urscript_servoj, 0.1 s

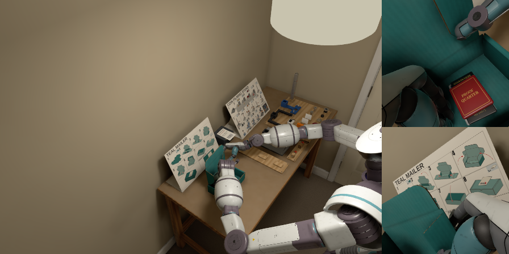R joints 76 34 -75 81 106 -17 29, 818 53 115, -11 89 -44, 99 12 0, 16, tips 21 40 152, 30 77 154, 6 76 154. L joints 69 36 -60 92 47 -85 53, 724 155 11, -37 -4 -93, -92 -10 37, 0, tips 20 -47 152, 30 -61 153, 6 -63 153. Torso joints 511. Base. Camera 35 973 1493, 56 -49 -66, -71 -70 -8
servoj([1.3197, 0.5999, -1.3075, 1.4184, 1.8429, -0.2880, 0.5129]) # right
rq_move(221) # right
set_thumb([0.021, 0.040, 0.152]) # right
set_index([0.030, 0.077, 0.154]) # right
set_middle([0.006, 0.076, 0.154]) # right
servoj([1.1994, 0.6354, -1.0454, 1.6065, 0.8183, -1.4789, 0.9186]) # left
rq_move(255) # left
set_thumb([0.020, -0.047, 0.152]) # left
set_index([0.030, -0.061, 0.153]) # left
set_middle([0.006, -0.063, 0.153]) # left
set_torso([0.511])
set_base([0.000, 0.000, 0.0000])

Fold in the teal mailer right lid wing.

servoj([1.3221, 0.5990, -1.3097, 1.4180, 1.8407, -0.2863, 0.5163]) # right
rq_move(232) # right
set_thumb([0.022, 0.044, 0.151]) # right
set_index([0.030, 0.074, 0.153]) # right
set_middle([0.006, 0.074, 0.154]) # right
servoj([1.1951, 0.6340, -1.0489, 1.6036, 0.8182, -1.4762, 0.9173]) # left
set_thumb([0.020, -0.048, 0.152]) # left
set_index([0.031, -0.065, 0.154]) # left
set_middle([0.006, -0.062, 0.154]) # left
set_base([0.000, 0.000, 0.0001])
